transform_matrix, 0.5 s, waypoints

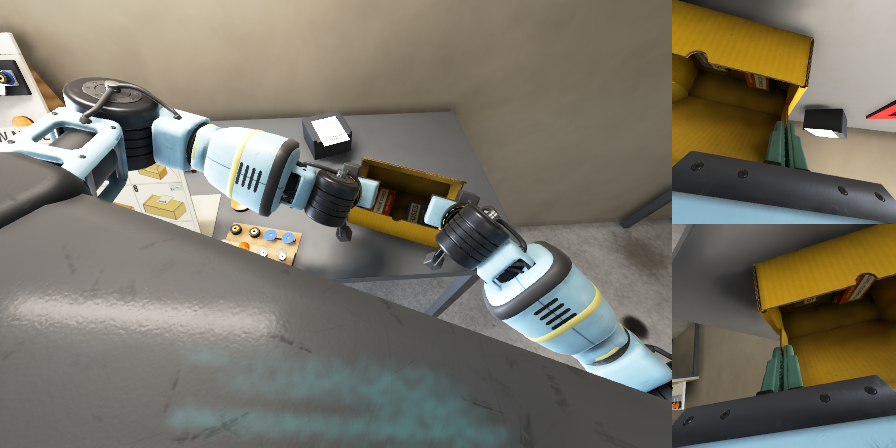R 531 -80 125, 79 0 -62, 1 100 1, 2. L 530 129 123, 79 0 -61, -1 100 -1, 2. Base. Head 21 56. Camera 113 25 584, 52 20 -83, 35 -94 0
right matrix: -0.617 0.010 0.787 0.531 0.018 1.000 0.001 -0.080 -0.787 0.015 -0.617 0.125; gripper: 0.002
left matrix: -0.611 -0.010 0.792 0.530 -0.012 1.000 0.004 0.129 -0.792 -0.007 -0.611 0.123; gripper: 0.002
base: 0.000 0.000 0.000
head: 0.361 0.979

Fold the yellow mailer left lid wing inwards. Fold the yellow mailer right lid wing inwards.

right matrix: -0.558 0.003 0.830 0.512 0.002 1.000 -0.002 -0.083 -0.830 0.001 -0.558 0.127; gripper: 0.026
left matrix: -0.552 0.001 0.834 0.527 -0.003 1.000 -0.003 0.129 -0.834 -0.004 -0.552 0.116; gripper: 0.003
